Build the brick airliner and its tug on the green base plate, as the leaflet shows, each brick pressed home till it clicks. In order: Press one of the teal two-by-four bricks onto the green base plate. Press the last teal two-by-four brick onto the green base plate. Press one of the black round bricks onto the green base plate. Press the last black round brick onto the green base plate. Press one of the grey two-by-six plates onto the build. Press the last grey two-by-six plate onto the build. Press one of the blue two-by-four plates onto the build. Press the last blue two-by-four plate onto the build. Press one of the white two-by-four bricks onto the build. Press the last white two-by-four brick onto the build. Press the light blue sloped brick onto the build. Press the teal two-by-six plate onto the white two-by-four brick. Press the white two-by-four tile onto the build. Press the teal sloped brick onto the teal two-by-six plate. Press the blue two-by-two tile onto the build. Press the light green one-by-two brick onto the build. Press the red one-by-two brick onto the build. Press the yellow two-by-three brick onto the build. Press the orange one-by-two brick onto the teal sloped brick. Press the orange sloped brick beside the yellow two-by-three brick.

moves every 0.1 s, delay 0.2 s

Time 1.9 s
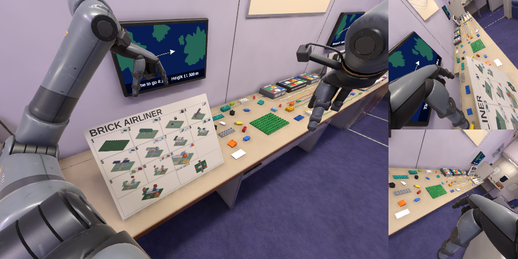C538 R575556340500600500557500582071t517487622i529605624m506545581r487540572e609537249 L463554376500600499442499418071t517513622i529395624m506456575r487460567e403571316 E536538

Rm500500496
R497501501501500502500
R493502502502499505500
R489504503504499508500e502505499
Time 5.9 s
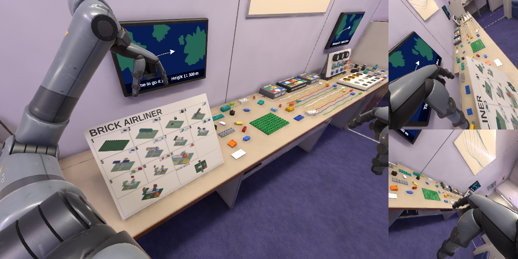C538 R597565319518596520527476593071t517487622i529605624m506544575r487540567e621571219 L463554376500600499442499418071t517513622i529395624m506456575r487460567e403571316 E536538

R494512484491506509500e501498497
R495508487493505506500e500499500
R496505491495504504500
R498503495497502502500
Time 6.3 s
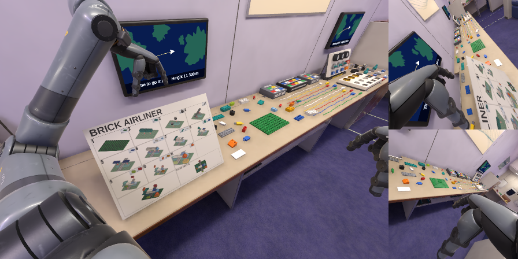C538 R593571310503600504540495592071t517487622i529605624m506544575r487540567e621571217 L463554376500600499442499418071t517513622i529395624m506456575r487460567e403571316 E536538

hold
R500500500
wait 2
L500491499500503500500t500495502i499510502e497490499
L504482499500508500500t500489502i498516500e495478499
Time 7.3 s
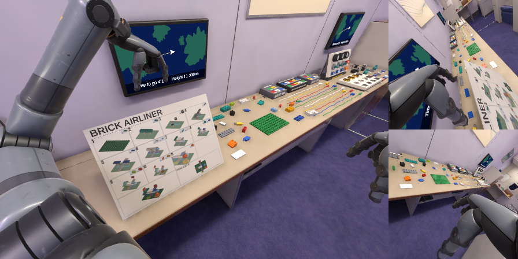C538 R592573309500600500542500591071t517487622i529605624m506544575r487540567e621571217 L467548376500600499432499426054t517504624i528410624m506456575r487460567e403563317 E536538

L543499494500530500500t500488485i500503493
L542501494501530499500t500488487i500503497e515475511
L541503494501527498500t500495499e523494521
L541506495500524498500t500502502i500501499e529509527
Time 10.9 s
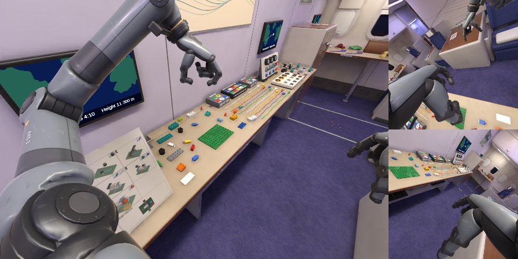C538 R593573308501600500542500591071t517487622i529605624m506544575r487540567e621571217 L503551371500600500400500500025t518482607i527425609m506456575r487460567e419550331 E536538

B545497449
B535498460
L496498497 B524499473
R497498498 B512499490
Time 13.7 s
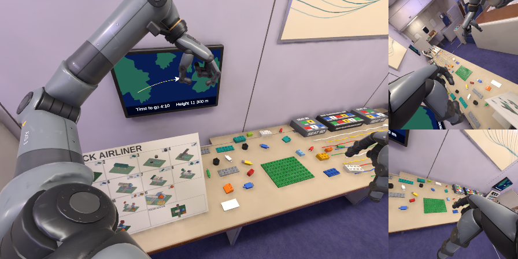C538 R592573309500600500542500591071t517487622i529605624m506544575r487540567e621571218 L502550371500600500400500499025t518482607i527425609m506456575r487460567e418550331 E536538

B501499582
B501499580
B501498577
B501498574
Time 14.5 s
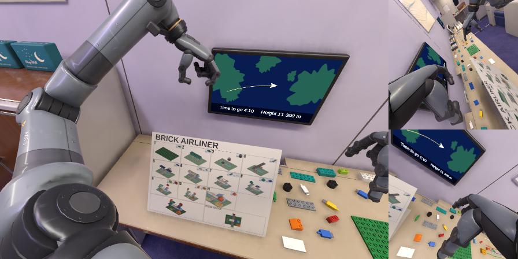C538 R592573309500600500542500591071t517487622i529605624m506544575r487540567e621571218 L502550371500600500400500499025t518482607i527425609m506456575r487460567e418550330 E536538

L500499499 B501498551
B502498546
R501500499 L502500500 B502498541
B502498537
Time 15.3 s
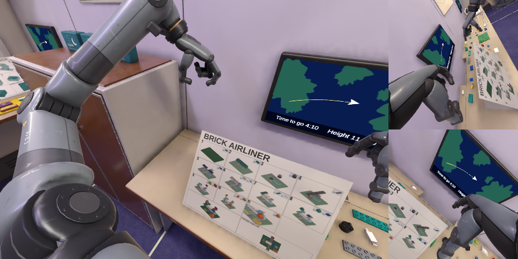C538 R592573309500600500542500591071t517487622i529605624m506544575r487540567e621571217 L502551371500600500400500499025t518482607i527425609m506456575r487460567e418550330 E536538

R502500499
hold
hold
hold
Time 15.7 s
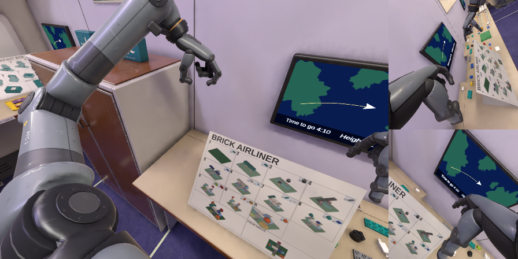C538 R592573308500600500542500591071t517487622i529605624m506544575r487540567e621571217 L503550371500600500400500499025t518482607i527425609m506456575r487460567e418550331 E536538

B500500500 E495500
E476501
E448503
E415505
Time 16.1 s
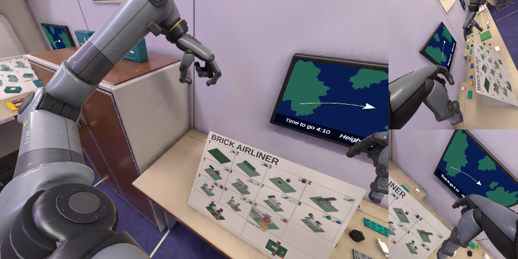C538 R592573309500600500542500591071t517487622i529605624m506544575r487540567e621571218 L502550371500600500400500499025t518482607i527425609m506456575r487460567e418550331 E535538

E385506
E363507
E350507
E348508
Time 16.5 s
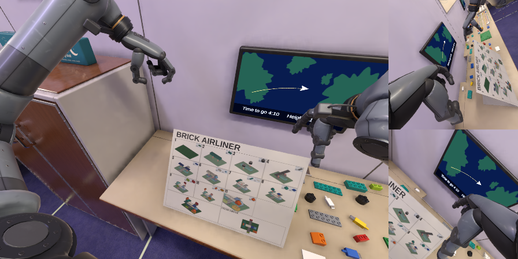C539 R565573333500600500513500599071t517487622i529605624m506544575r487540567e620571255 L460550365500600500405500469025t518482607i527425609m506456575r487460567e392550301 E518539

E356507
E375506
E402505
E436504
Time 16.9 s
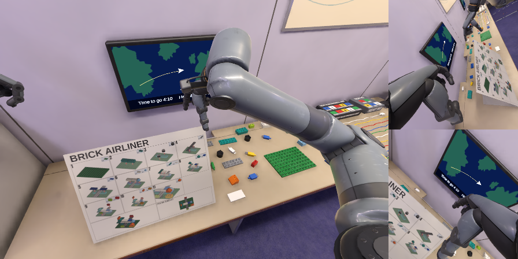C541 R491572352500600500450500587071t517487622i529605624m506544575r487540567e582570323 L388550315500600500443500418025t518482607i527425609m506456575r487460567e373549222 E481541

hold
hold
hold
hold
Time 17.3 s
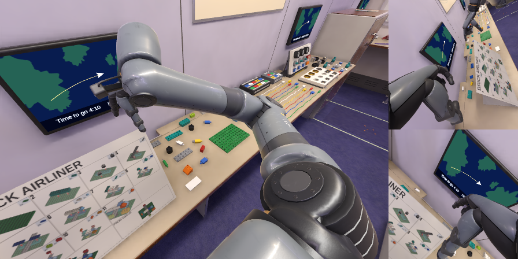C542 R451572342500600500424500565071t517487622i529605624m506544575r487540567e547570346 L367549273500600500474500403025t518482607i527425609m506456575r487460567e384549180 E461542

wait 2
R501501501i500499501
R503505508500501500500t500506502i499489502
R507512517500503500500t500511502i499483500
R512521530500507500500t500512502i499486499
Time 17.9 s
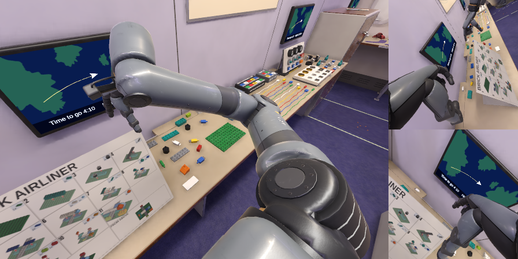C542 R450572342500600500423500563071t517487622i529605624m506544575r487540567e545570347 L367549271500600500476500403025t518482607i527425609m506456575r487460567e385549178 E460542

R516529540499510500500t500511500i499490493
R518532545499512499500t500510494i500490486
R519533546500514499500t500509491i499489486
R518534546500516499500t500511485i500495492
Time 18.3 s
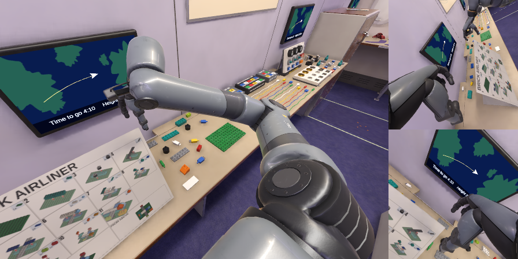C542 R454580354500600499429501570049t517500624i527587623m506544575r487540567e553573344 L367549271500600500476500403025t518482607i527425609m506456575r487460567e385549178 E460542

R518534546500517499500t500511488i500497497
R518533546499517500500t500503500
R519533547499518500500t500506503i499491497m500500498r500500498
R518533547500518499500t500502498i500499500m500499500r500501500
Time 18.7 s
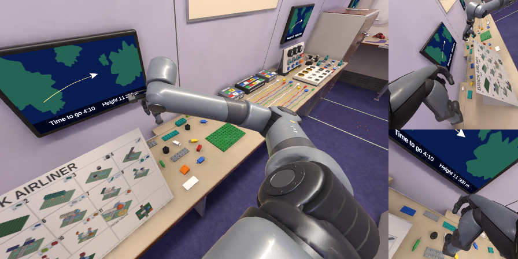C542 R462595374502600498447503585030t517514611i527577610m506544575r487540567e560577341 L367549271500600500476500403025t518482607i527425609m506456575r487460567e385549178 E460542

R518533546500518499500t501504497i500496499m500500499r500501499
R518533546499517500500t500495497i500503501m500500501r500500501
R518533546500517500500t500499497i500502500e490506501
R517533546500516500500t499497500i500501500e487505502
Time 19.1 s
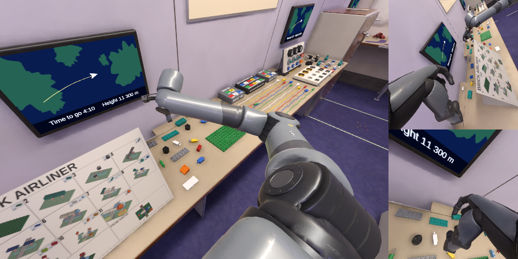C542 R470610394502600495472505596023t518518610i526573609m506543574r487540566e560580340 L367549271500600500476500403025t518482607i527425609m506456575r487460567e385549178 E460542

R517532546500514500500t500504500i500495498m500500498r500500498
R516532544500512500500t500501499i500501500m500500501r500501500
R515530539500509500500m500500501r500500501
R510523527501506501500m500500501r500500501
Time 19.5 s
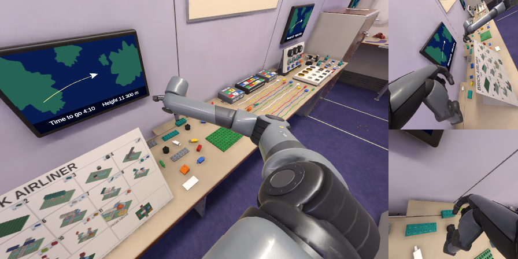C542 R478624415501600493495507600026t517516609i526573608m506544574r487540567e554583341 L367549271500600500476500403025t518482607i527425609m506456575r487460567e385549178 E460542

R505516515
R501507506
hold
hold
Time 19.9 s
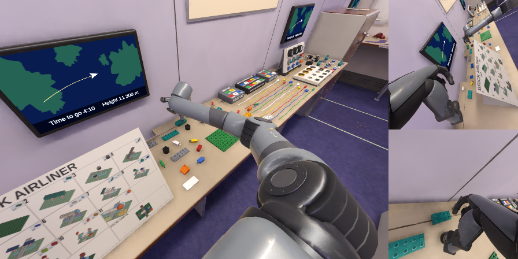C542 R483635427500600493504507600026t517517608i527575609m506544575r487540567e547585341 L367549270500600500476500403025t518482607i527425609m506456575r487460567e385549178 E460542

hold
R495510498
R491520497
R493524498
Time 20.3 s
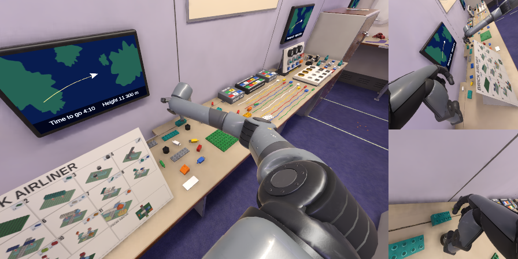C542 R482636428500600493504507600026t517517608i527575609m506544575r487540567e547585341 L367549271500600500476500403025t518482607i527425609m506456575r487460567e385549178 E460542

R497521499
R500516500
R501511499
R501507500
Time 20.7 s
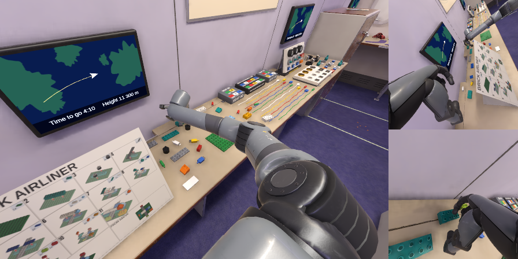C542 R480645427500600493504507600026t517517608i527575609m506544575r487540567e543589340 L367549271500600500476500403025t518482607i527425609m506456575r487460567e385549178 E460542

R500504500
hold
hold
R500503493i500501501
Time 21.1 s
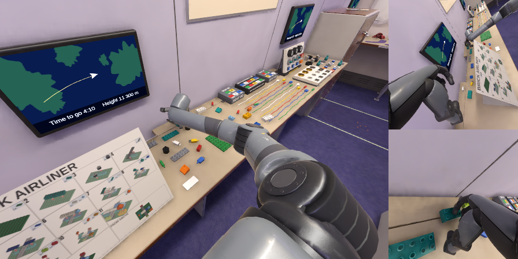C542 R480648427499600494504506600025t517517608i527575608m506544575r487540567e543590340 L367549271500600500476500403025t518482607i527425609m506456575r487460567e384549179 E460542

R499503486
R499502483
R500502484e511501498
R500503490e506499500
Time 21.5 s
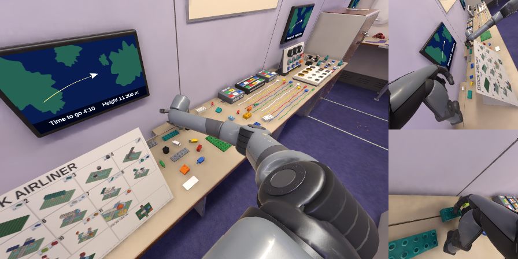C542 R480648424499600494504506600026t517517608i527576608m506544575r487540567e545591339 L367549271500600500476500403025t518482607i527425609m506456575r487460567e385549178 E460542

R500502496i500499501
R500499498
R500495499
R500488500
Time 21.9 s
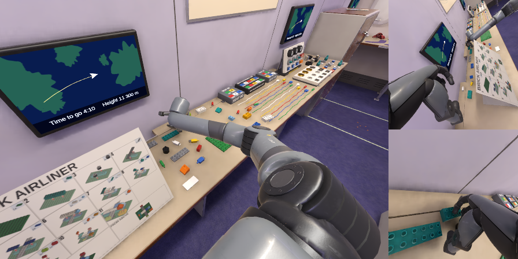C542 R479648420499600494504506600026t517517608i527576609m506544575r487540567e548591338 L367549271500600500476500403025t518482607i527425609m506456575r487460567e384549179 E460542

R500481500499499500500t500498500i500503500
R500480502500491504500t500497500
R499483505500482507500
R499490507499476509500i500501499
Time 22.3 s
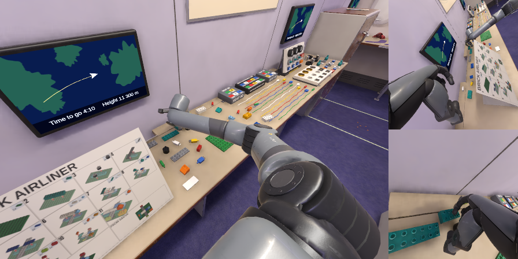C542 R480643420500600493504507600026t517517608i527575610m506544575r487540567e549589339 L367549271500600500476500403025t518482607i527425609m506456575r487460567e385549178 E460542

R499495510498474510500
R499498511497475510500
R498500511497478509500
R498500509498484506500
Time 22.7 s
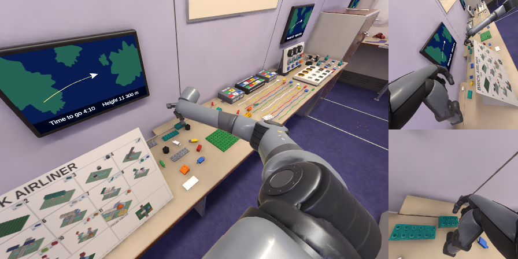C542 R479638423490599490471507595030t517515608i527578609m506544575r487540567e555586339 L367549271500600500476500403025t518482607i527425609m506456575r487460567e384549178 E460542

R498500506499490504500
hold
R500500501500499501500
hold
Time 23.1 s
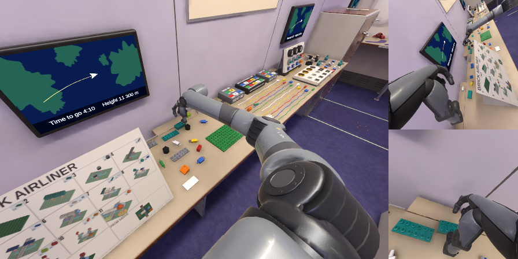C542 R477638426483597483447505585030t517515608i527578609m506544575r487540567e552584341 L367549271500600500476500403025t518482607i527425609m506456575r487460567e385549178 E460542

hold
R502501501504500496500t500503499i500497500
R503504502508500491500t500503500
R502509502511500488500t500502500i500498500
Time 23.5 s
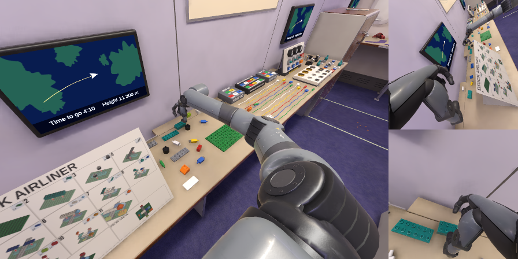C542 R477638426482597483446505584030t517515608i527578609m506544575r487540567e551584341 L367549271500600500476500403025t518482607i527425609m506456575r487460567e385549178 E460542

R500514501512500488500t500503500i500497500
R500519500508500493500t500501500i500499500
R500520500t500502500i500498500
R500516500t500504500i500495500
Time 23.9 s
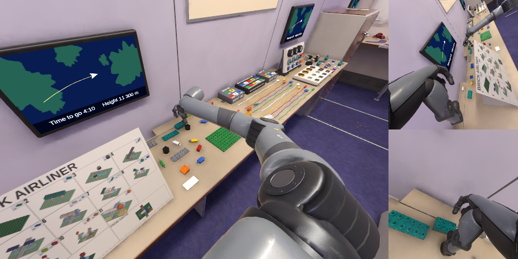C542 R479642428498600498447501585026t517517608i527575609m506544575r487540567e552586340 L367549271500600500476500403025t518482607i527425609m506456575r487460567e385549178 E460542

R500510500
Rt500504500i500495500
R500501499i500495500
Rt500502500i500495500
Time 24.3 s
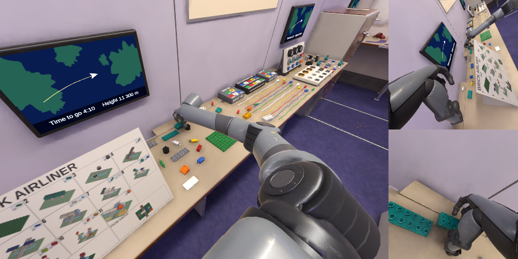C542 R479649428500600500447500585020t518521608i526570609m506544575r487540567e550588339 L367549271500600500476500403025t518482607i527425609m506456575r487460567e385549178 E460542

Rt500502500i500495500
Ri500498500
Rt500505498i499495497m500500499r500500499
Rt501512496i499488494m500500497r500500497
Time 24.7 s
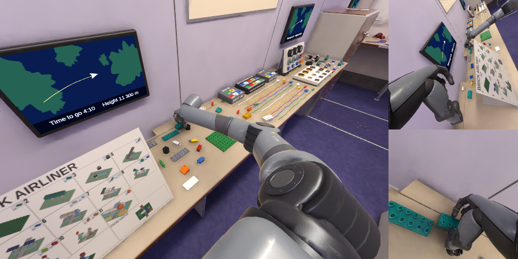C542 R479649428500600500447499585015t518523608i526566609m506544575r487540567e550589339 L367549271500600500476500403025t518482607i527425609m506456575r487460567e385549178 E460542

Rt502518493i499483491
Rt502517493m500500497r500500497
Rt502519492i499481490m500500497r500500497
Rm500500497r500500497
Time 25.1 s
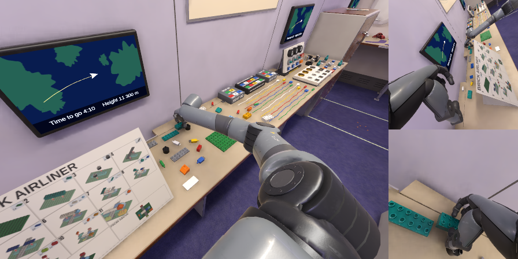C542 R479649428500600500447499585014t518524608i526566609m506544572r487540564e550589339 L367549271500600500476500403025t518482607i527425609m506456575r487460567e385549178 E460542

R500500500m500500497r500500497
hold
R500499500m500500497r500500497
R500498500
R500496500
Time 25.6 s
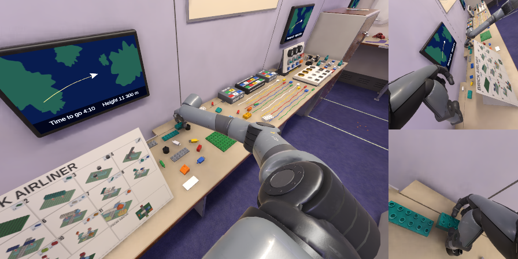C542 R479649428500600500447500585014t517524608i526566609m506544568r487540560e550588339 L367549271500600500476500403025t518482607i527425609m506456575r487460567e385549178 E460542

R500494500m500500497r500501498e503494502
R500487500
R504480499
R519476491m500501499r500502499
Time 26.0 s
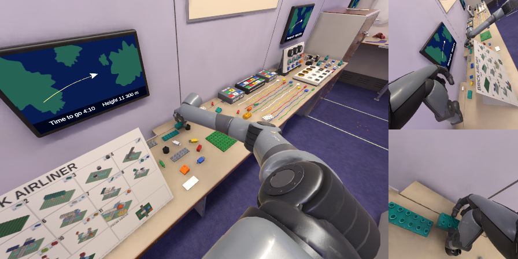C542 R479648428500600500447500585014t517524609i526566609m506544566r487541558e551587340 L367549271500600500476500403025t518482607i527425609m506456575r487460567e385549178 E460542

R538478484499499499500
R549485478
R553494476498498500500
R554500475
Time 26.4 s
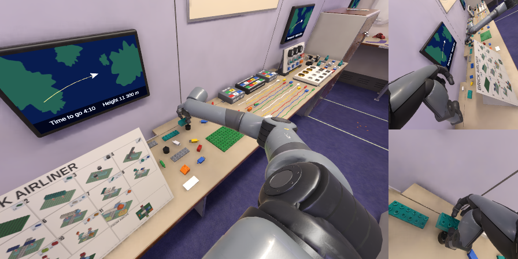C542 R487639424500600500446500584014t517524609i526566609m506545563r486543556e563582338 L367549271500600500476500403025t518482607i527425609m506456575r487460567e385549178 E460542

R555501475498498499500
R555501475497498499500e537457479
R554502476
R552505477498499500500
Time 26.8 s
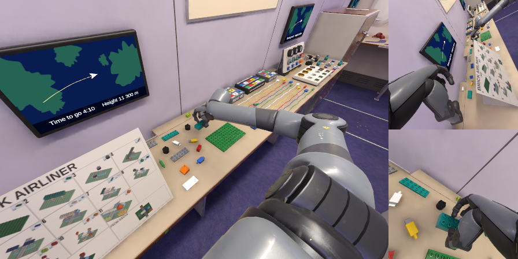C542 R510637414501600499445501583015t517524609i526566609m506545563r486543556e584571329 L367549270500600500476500403025t518482607i527425609m506456575r487460567e385549178 E460542

R546508478498498499500
R528512486
R512514494
R504510499
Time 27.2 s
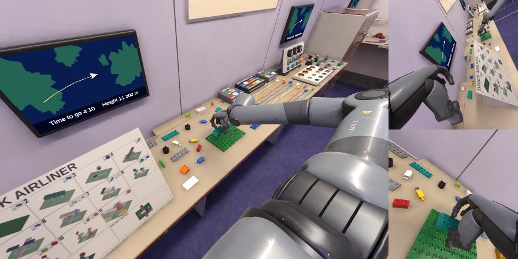C542 R532639404501600497443504582014t517524609i526565609m506545563r486543556e593550321 L367549271500600500476500403025t518482607i527425609m506456575r487460567e384549178 E460542

hold
hold
hold
hold
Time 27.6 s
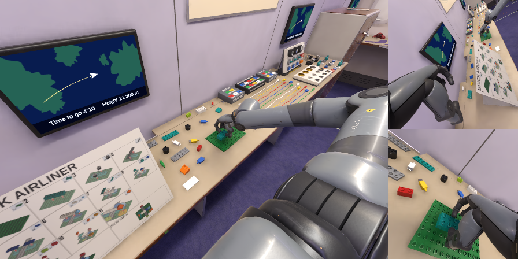C542 R536643403502600496442504582014t517524609i526565609m506545563r486543556e594550320 L367549270500600500476500403025t518482607i527425609m506456575r487460567e385549178 E460542

hold
R501504501501503500500
R501508501502506500500
R501509500
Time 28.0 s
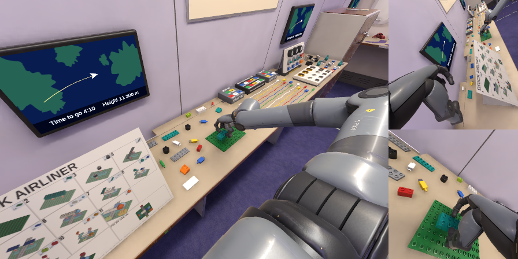C542 R536643403502600496442504582014t517524609i526565609m506545563r486543556e594550321 L367549271500600500476500403025t518482607i527425609m506456575r487460567e385549178 E460542

R500506500
R500503501
R500501502
R499501500
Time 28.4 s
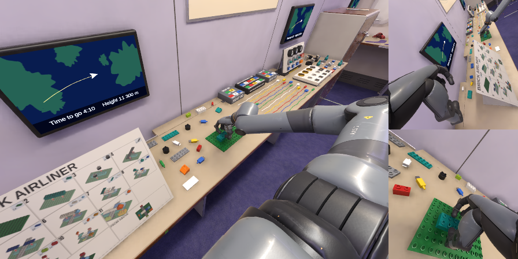C542 R536646403502600497447503585014t517524609i526565609m506545563r486543556e595555320 L367549271500600500476500403025t518482607i527425609m506456575r487460567e384549178 E460542

R498501498
R500501497
R502501497
R503501499
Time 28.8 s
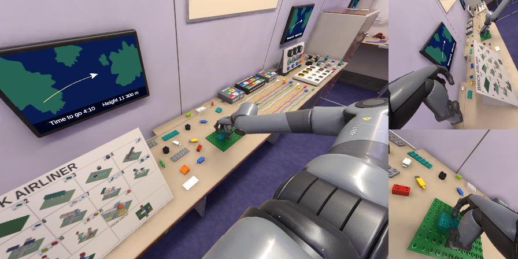C542 R536647403502600498447503585014t516524609i526565609m506545563r486543556e595556320 L367549271500600500476500403025t518482607i527425609m506456575r487460567e385549178 E460542

R502501502500501500500
R501503502
R499506501500500500500
R499510500
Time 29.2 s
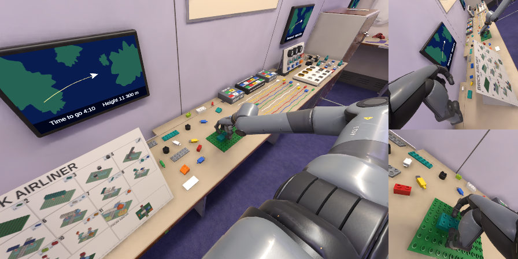C542 R536647403502600498447503585014t516524609i526565609m506545563r486543556e595556320 L367549271500600500476500403025t518482607i527425609m506456575r487460567e385549179 E460542

R500513500
R500516500
R499518500
R500515500 L500500503
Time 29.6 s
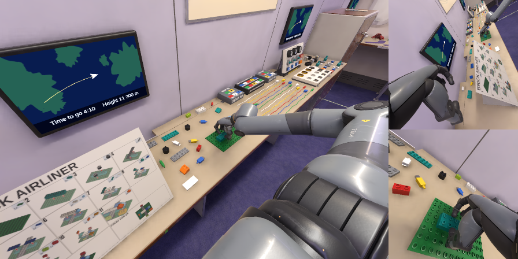C542 R536647405501600499447502585014t516524608i526565609m506545563r486543556e595558321 L367549271500600500476500403025t518482607i527425609m506456575r487460567e384549179 E460542

hold
hold
hold
E507499
